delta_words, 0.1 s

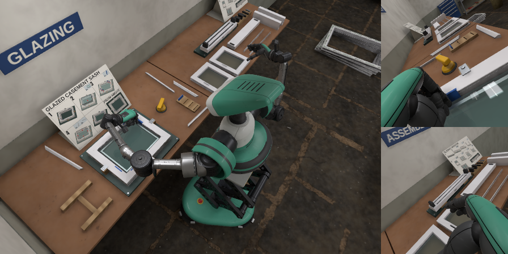R 401 960 1162, -84 52 15, 18 0 98, 96, tips 15 -12 123, 21 106 124, 4 106 125, -13 107 122, -28 104 102. L -254 1192 794, 24 96 16, -56 27 -78, 0, tips 21 -44 81, 17 -47 124, 6 -44 74, -10 -41 66, -22 -39 60. Base. Camera 1263, 4 84 54, 100 -5 0

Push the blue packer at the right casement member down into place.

R right 0 L right 1 down 4 away 2t500500500i500498501m500500500r500500500l500500500 B500500500
